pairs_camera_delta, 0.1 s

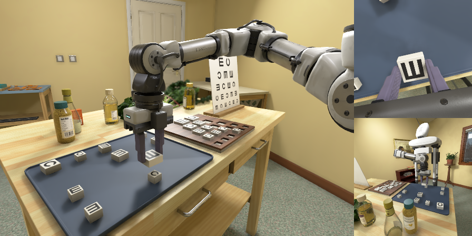R -66 88 477, -2 96 29, 71 -19 68, 43. Base. Camera 288, 1 -96 -29

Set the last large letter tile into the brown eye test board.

position x=+29 y=-16 z=+55 rotation rx=-0.1 ry=-0.3 rz=-0.6 grip=-10 | base forward=+0 left=+0 turn_left=+0.0
